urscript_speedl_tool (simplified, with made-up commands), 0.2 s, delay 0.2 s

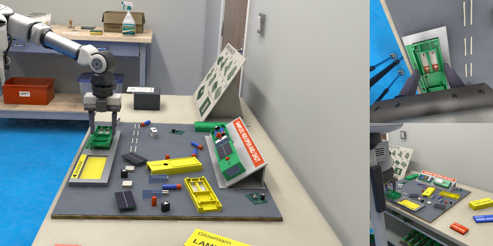R -241 469 1209, -1 100 -1, 100 1 6, 57. Base. Camera 1346, 2 33 94, 100 -5 0

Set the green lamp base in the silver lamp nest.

speedl(in_tool([0.001, 0.000, 0.021, 0.00, 0.00, 0.00]), a=5)
rq_move(133)
set_base([0.000, 0.000, 0.00])
